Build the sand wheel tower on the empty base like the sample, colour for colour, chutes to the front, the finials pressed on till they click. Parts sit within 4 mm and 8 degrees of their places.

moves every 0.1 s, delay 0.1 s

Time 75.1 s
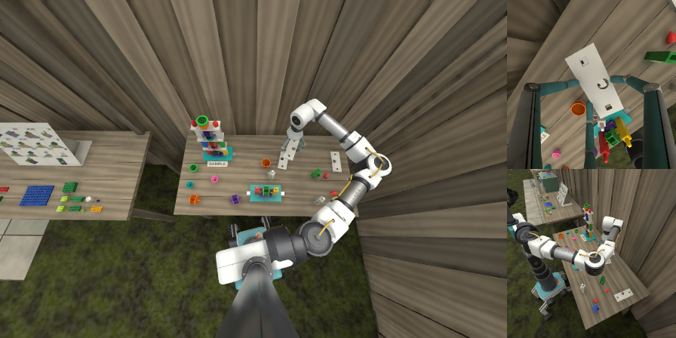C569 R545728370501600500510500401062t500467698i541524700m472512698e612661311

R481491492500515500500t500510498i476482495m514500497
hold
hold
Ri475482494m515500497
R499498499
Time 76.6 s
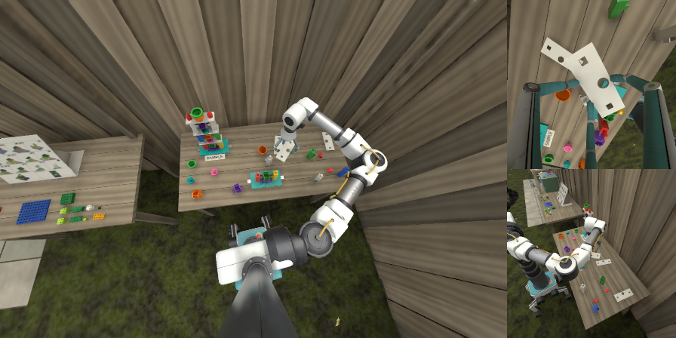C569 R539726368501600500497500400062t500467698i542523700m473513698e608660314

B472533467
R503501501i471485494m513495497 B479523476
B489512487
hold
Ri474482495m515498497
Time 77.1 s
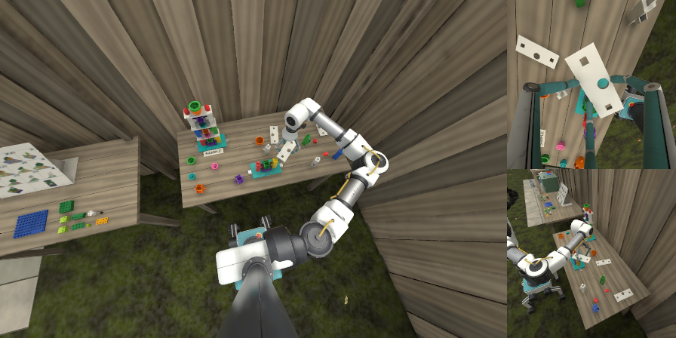C569 R543726369500600500497500400061t500467698i540525700m471511698e613661314

hold
Rt500511498i475481495m516499497
hold
hold
hold
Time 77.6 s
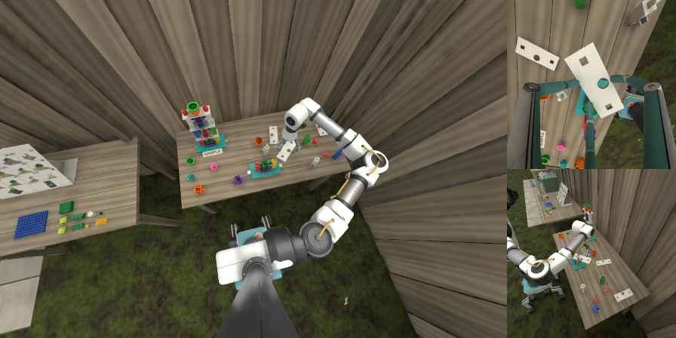C569 R541726368500600499497499400061t500467698i541524700m472512698e610660313

Ri474481494m515500497
hold
hold
R495498499500503500500
R489498499500507500500
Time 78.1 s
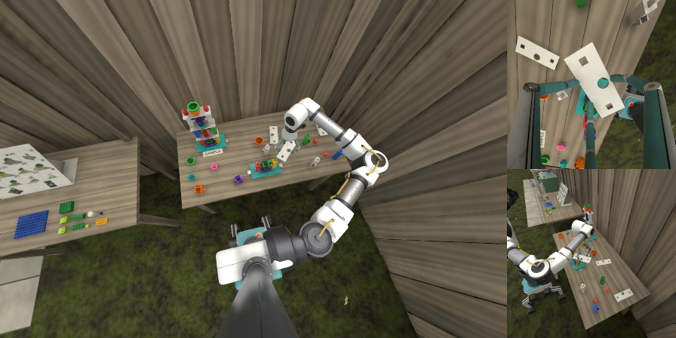C569 R541726368500600499497499400062t500467698i542523700m473512698e610660313

R478498499500515500500
R468498499500523500500
R457498498500531499500
R451498498501536499500
R449500498501537499500
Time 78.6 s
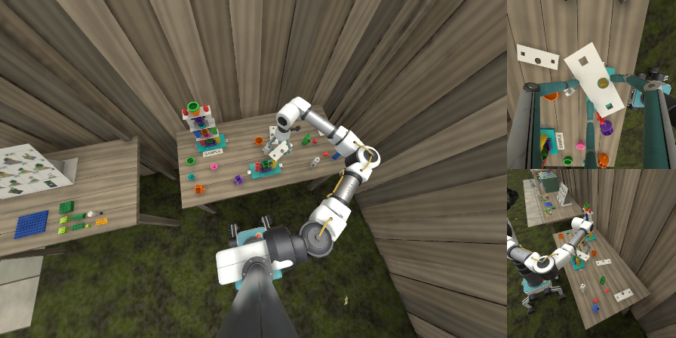C569 R528726368501600499464499407062t500467698i542523700m473512698e601661320

R451502498501535500500i474480494m515500497
R460508498500529500500
R471512499500521501500
R483514499500513501500i471485494m512496497
R491512499
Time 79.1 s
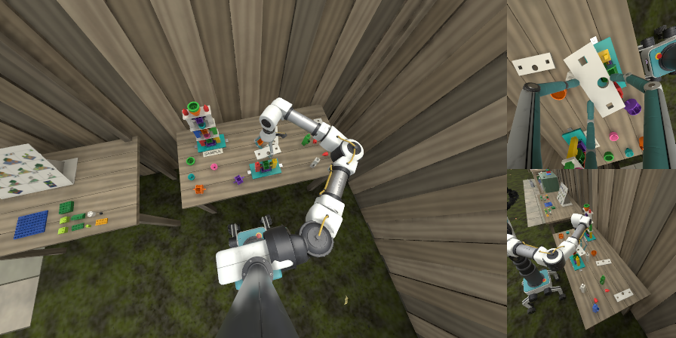C569 R513730367501600499432500427062t500467698i543523700m473513698e591664327

R497507499
R499503499
Ri474482495m515499497
hold
Ri475481495
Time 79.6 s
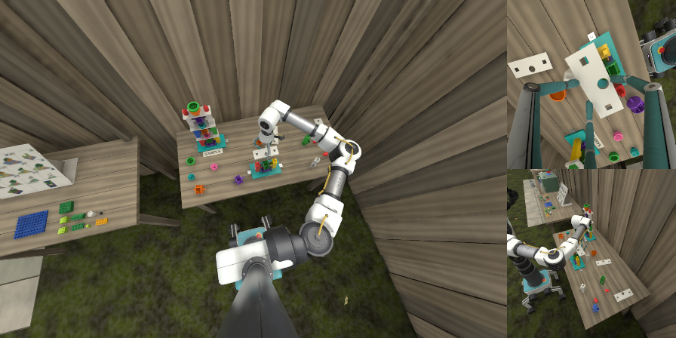C569 R512732368500600499430500428061t500467698i541525700m472511698e591665327

hold
R499499497
R500499494500500499500
R500501489
R501502483i474481495m515500497
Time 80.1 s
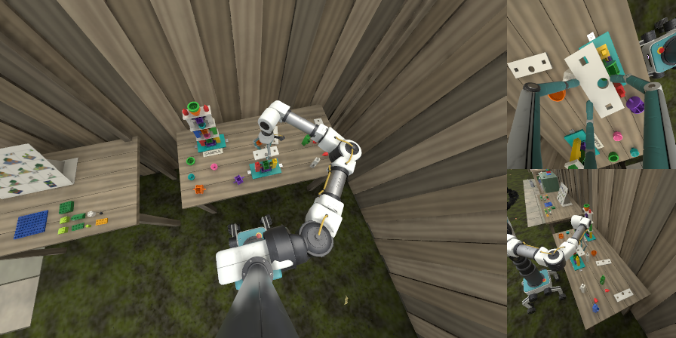C569 R512732366500600499430500428061t500467698i542524700m472511698e591665327

R502504478
R502504476500501500500
R501504478e509500494
R501502483
R500501488
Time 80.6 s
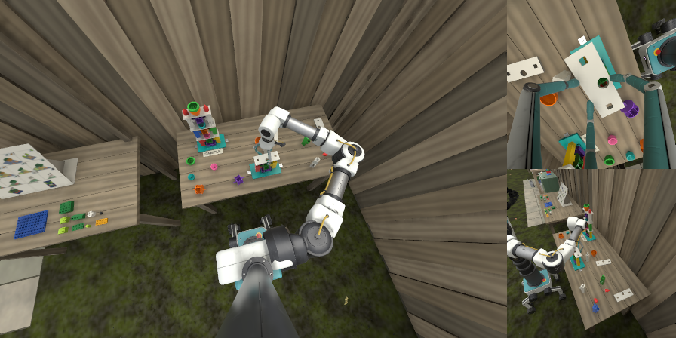C569 R513734358501600500430500429061t500467698i543523700m473512698e595666325

hold
hold
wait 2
R499499499500501499500
R499500498500502499500
R499501498500503500500
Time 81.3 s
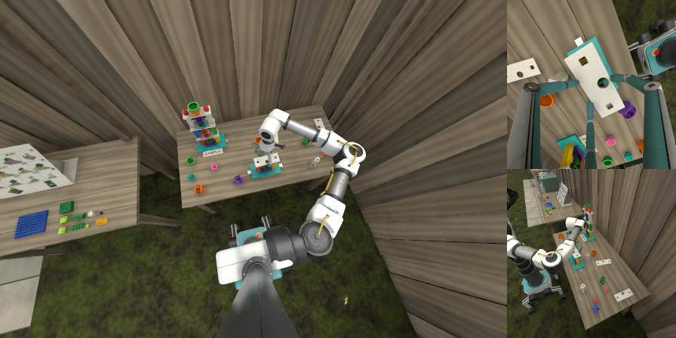C569 R513735357501600499429500429061t500467698i543523700m473512698e595666325

R499502497500503500500
R499504497
R499505498
R499505499
R499505499i474480494m515500497
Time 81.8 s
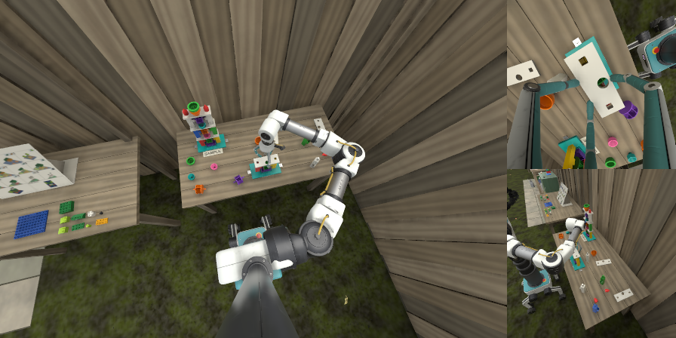C569 R513736356501600499427500431061t500467698i543523700m473512698e595666325

R500507499
R499499499
Ri470485495m512496498
hold
hold
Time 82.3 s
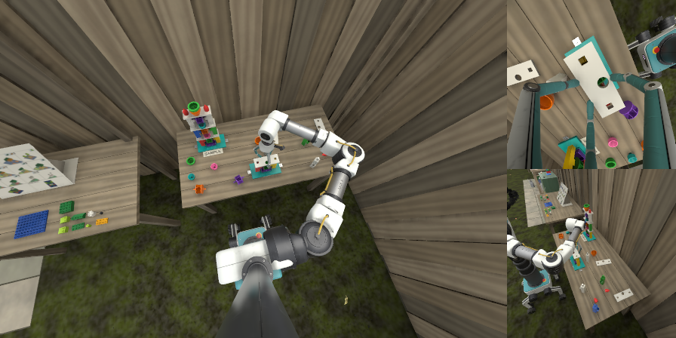C569 R513737357501600499427500431061t500467698i542523700m473511697e595667325

Rt500510498i473483494m514498497
hold
Ri475481495m515500497
hold
R500498500499499499500
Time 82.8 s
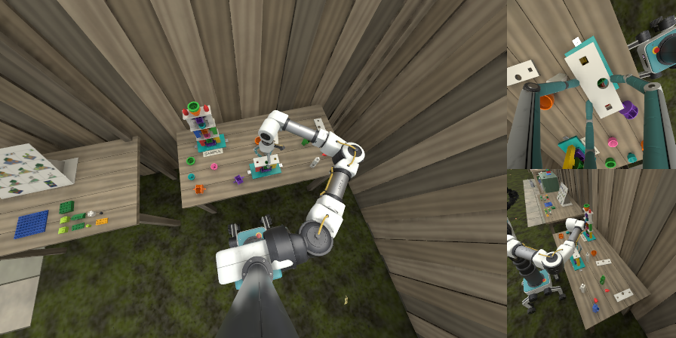C569 R513737357501600499427500431061t500467698i541524700m473510697e595667325

R499498501498499499500
R499499501498498499500
R499501501498498499500
R499503500
R500505499
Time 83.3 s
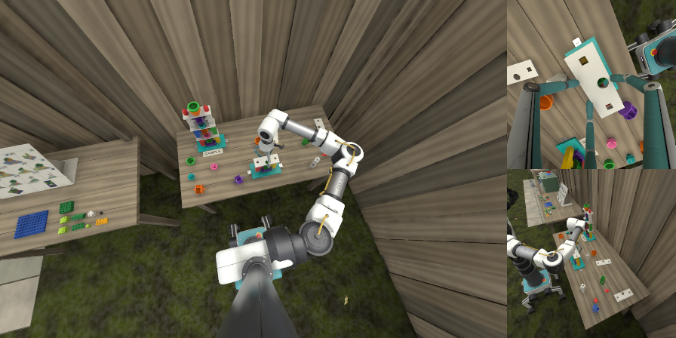C569 R513737357502600497429499430061t500467698i542523700m473511697e594667326

R499507499
R500508499i473481494m513501498
R500508499
R500508499
R499498499i470485495m510499499
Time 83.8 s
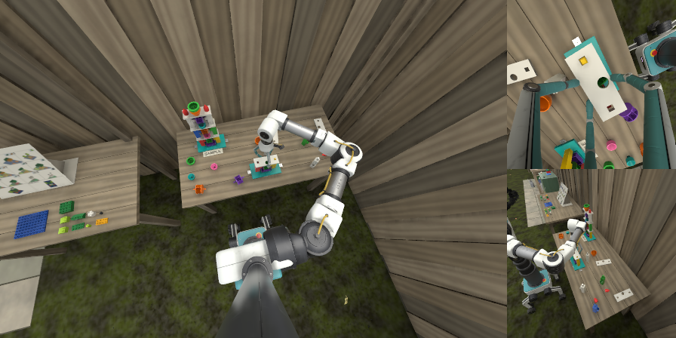C569 R513739357502600496429499430059t500467698i543523700m475509696e593668326

hold
hold
Ri474481494m512500497
hold
Ri475480495m513502497
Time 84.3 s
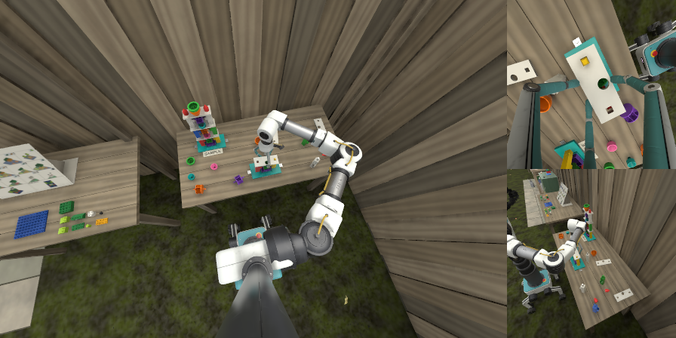C569 R513739357503600496429499430058t500468697i541525700m475508697e593668326

Rt500509499i476481495m512503498
Rt500507499i477482495m510504498
R500499498t500506499i478483495m507505499
R500500498t500505499i480484496m505506499
R500502498m505506500
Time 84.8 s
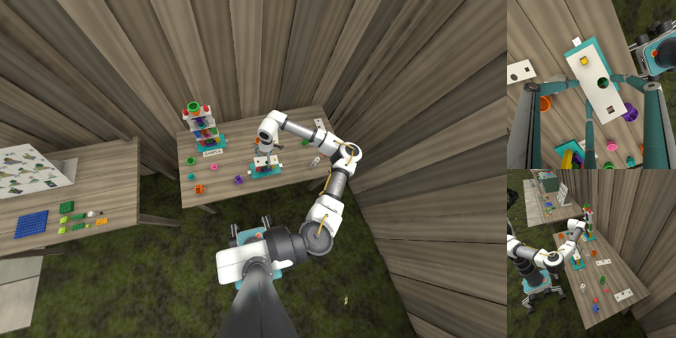C569 R513739357502600496429499430058t500467698i542523700m476508697e593668326

R500504499
R500505499t500507499i478483496m507504499
R499506499
R499506499m509503498
R499506499
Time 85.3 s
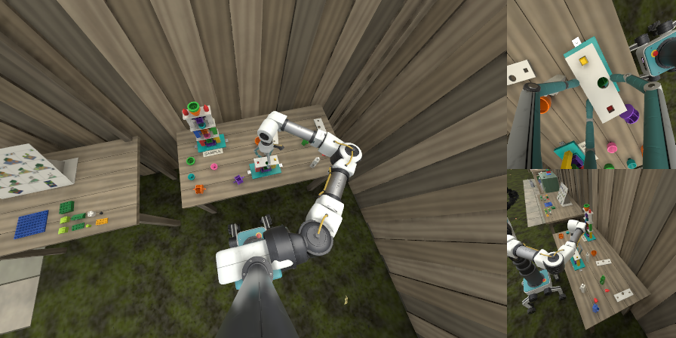C569 R513741357503600496429499430059t500467698i543523700m475509697e593669326

R499506499
R499506499
R499505499
hold
hold
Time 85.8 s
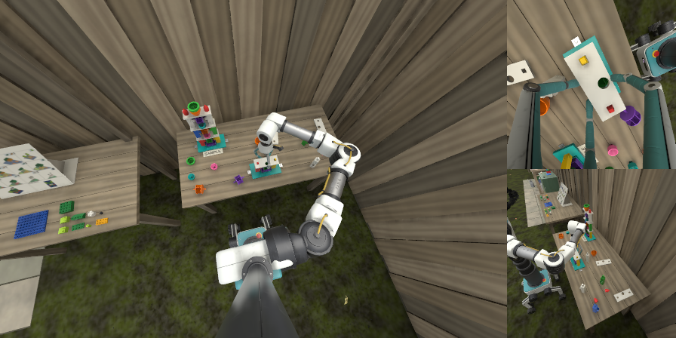C569 R513743357503600496429500430059t500468697i543523700m475509697e593669326

hold
R499499499500500500500
hold
hold
hold
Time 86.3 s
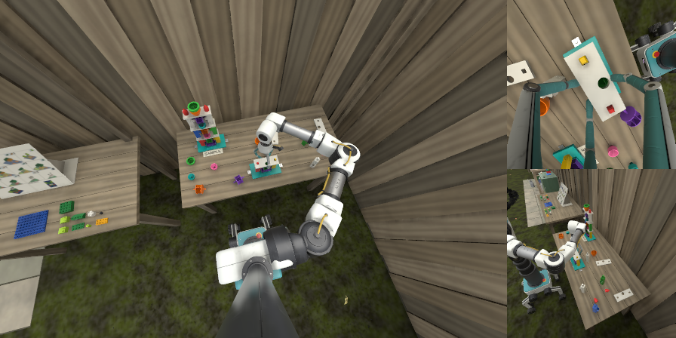C569 R513743357504600496429500430059t500468697i543523700m475509697e592669326

Rt500505500i478483496m508501498
R500500499t500503500i490492499m505502499
R500501499500500502500t500500499i500500501m500501500
Rt500499500i501501500m499501500
Rt500498500i501500500m498501500
R499499498t500497501i501500500m498502500
Rt500496500i502501500m497502500
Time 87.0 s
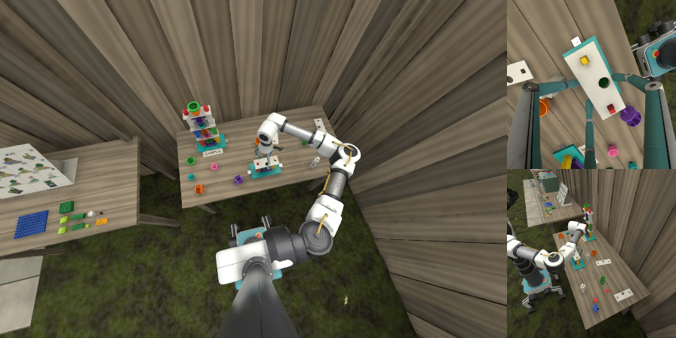C569 R513744357503600496429499430063t500466697i546525700m474509697e593670326

Rt500487501i507505499m488510501
Rt500485501i508505499m484513501
Ri504504500m486512502
Rt500495501i500501500m492507501
Rt500498501i497499500
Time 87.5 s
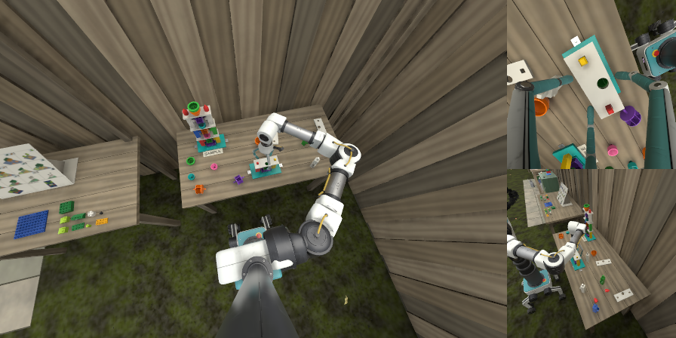C569 R513744357502600496429499430092t500451699i553530699m458522699e593670326

Ri496498500m499502500
Ri496498500
Ri496498500
Ri496498500
Ri496498500
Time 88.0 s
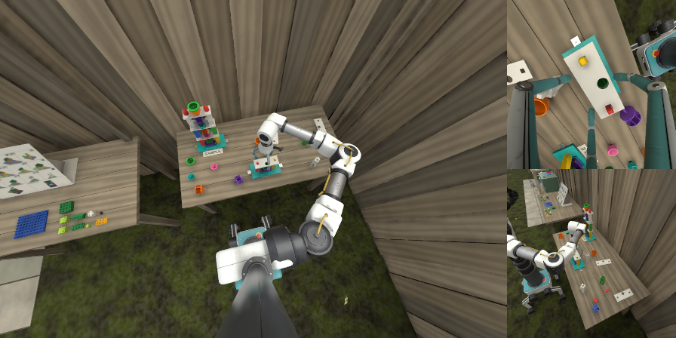C569 R513744357502600496429499430093t500449700i547528699m456526699e593670326

R499496499
R499492499i499499500
R498484500
R496476500
R489470500501500500500
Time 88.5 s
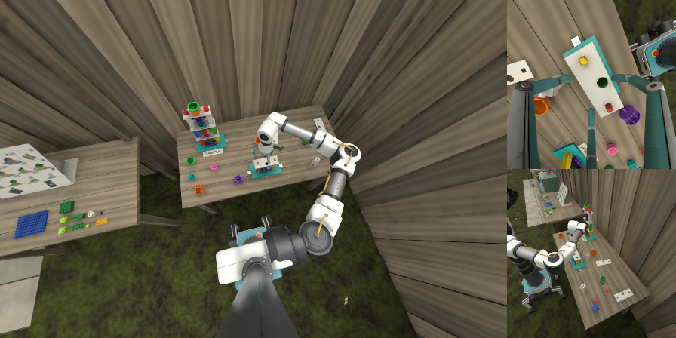C569 R513741357502600496429499430090t500449700i545526700m456526699e593668326

R478470499m501500500
R464477498501499501500t500506500i495497500m505497500
R450486498t500512500i490494500m510494500
R441496498501498501500t500512500i490494500m510494500
R436503497t500511500i490494500m510494500
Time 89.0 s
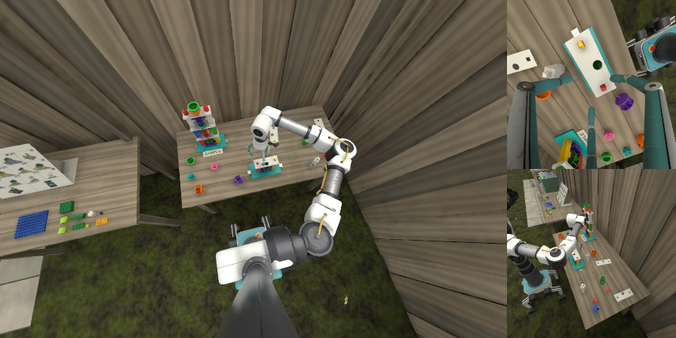C569 R503732357502600497429499429080t500454700i540523700m460523699e585666331

R435510497501498501500t500505499i494496499m506496499
R435514496501498501500t500502500i498499500m501499500
R435518496501497501500t500503500i497499500m503499500
R435519497t500509499i490495499m510495499
R435520497501498501500t500501500i499500500m501500500
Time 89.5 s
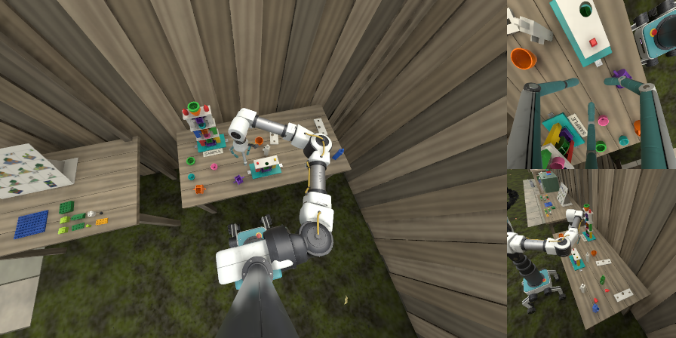C569 R474737356501600498432499427057t500466699i530518699m470517699e557670339

R436520497502498501500
R436520497502498502500t500495501
R436520496502498502500
R437521497501498501500i501500500
R440522497501498501500
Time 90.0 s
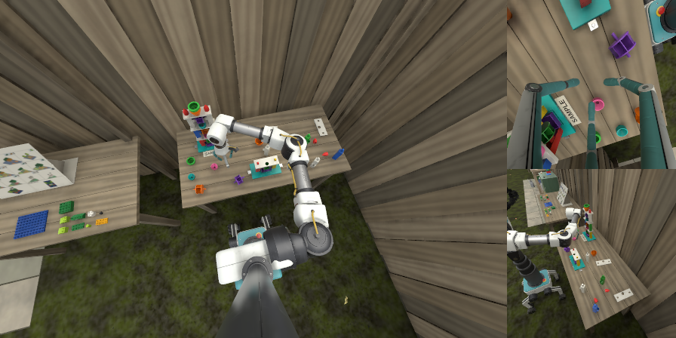C569 R448746356500600499434499425057t500465700i530518699m470517699e533674338

R449524497
R460525497502499501500
R474523498
R485518499501499501500
R494511499
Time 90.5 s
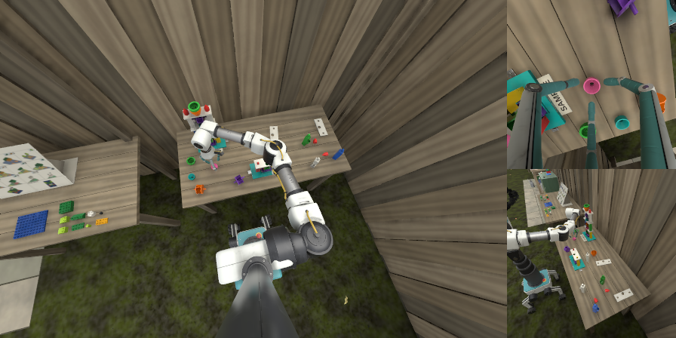C569 R431756355500600500435499424057t500465700i530517699m470517699e518678334

R498505499
hold
R500500499
hold
hold
hold
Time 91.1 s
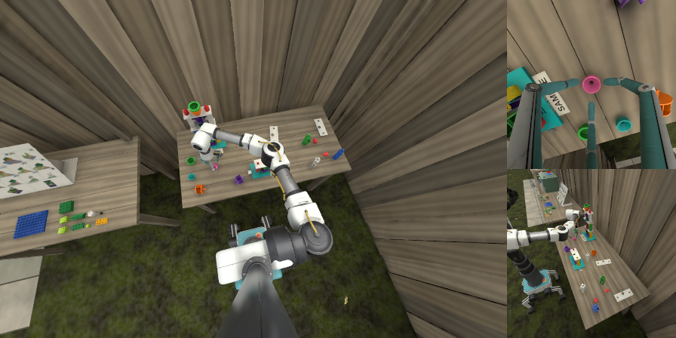C569 R430758356499600500436499423057t500465700i530517699m470517699e517679334

hold
hold
R500500499
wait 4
R499503499
R499507499
R499515499500500499500
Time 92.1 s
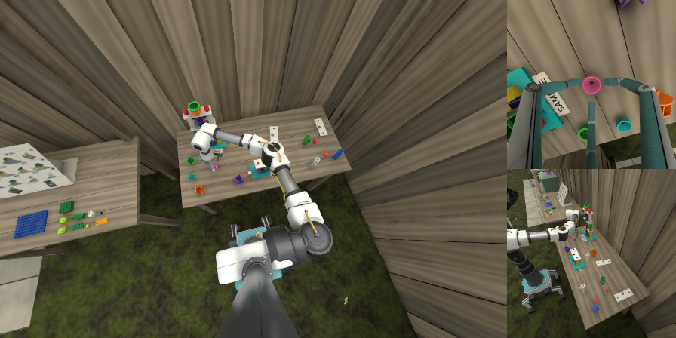C569 R430759356499600500436499423057t500465700i530517699m470517699e517679334

R500520499t500502500i498499500m501499500
R500520499t500505499i495497499m505497499
R500515499t500501500i499499500m501499500
R499508499
hold
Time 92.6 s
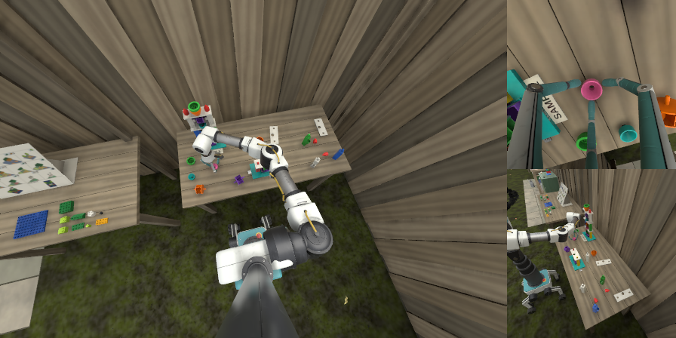C569 R430767356500600500436500424052t500467700i528516699m472516699e516682333

hold
Rt500503500i498499500m502499500
Rt500505500i493496500m507496500
Rt500505500i491495500m508495500
Rt500505500i496498500m504498500
Rt500501500i501501500m499501500
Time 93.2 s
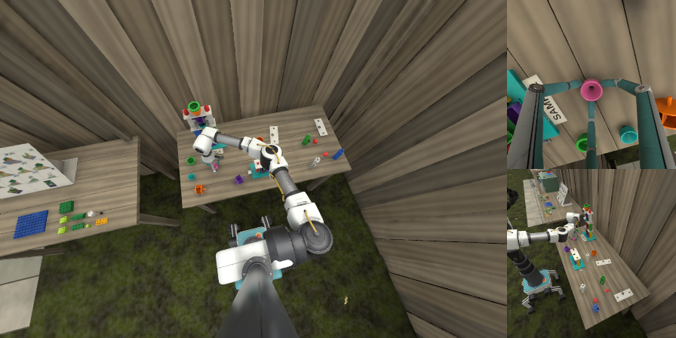C569 R430767356500600500436500423042t500471700i523513700m477513699e516683333

Rt500507498i492496498m508496498
Rt500512496i483490495m517490495
Rt500516495i477487492m523487492
R500498499
R500495499
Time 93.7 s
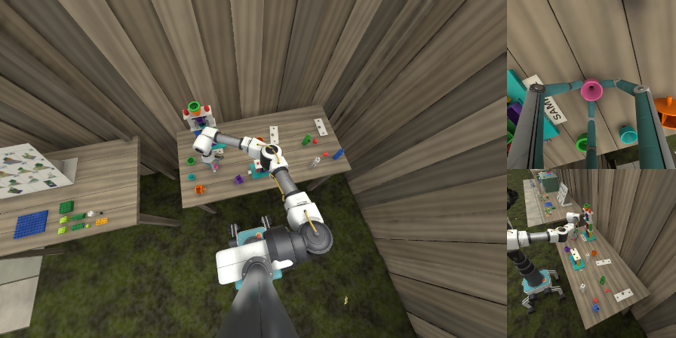C569 R430767356500600500436500423039t500474699i523513699m478513699e516683333

R500490499
R500483499
R500477499
R499478499
R499482499
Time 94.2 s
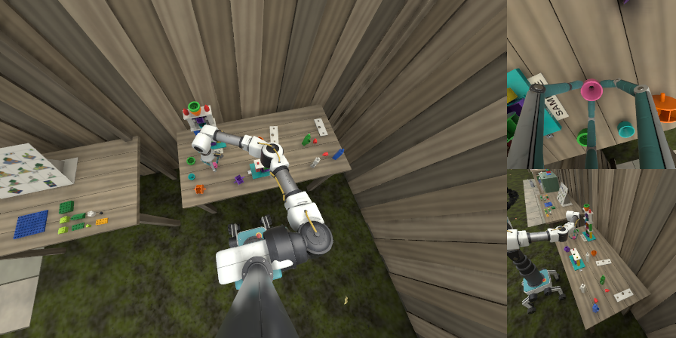C569 R430761356499600500436500423039t500474699i523513699m478513699e517680334

R500489498
R500494499
hold
hold
Rm522489492
hold
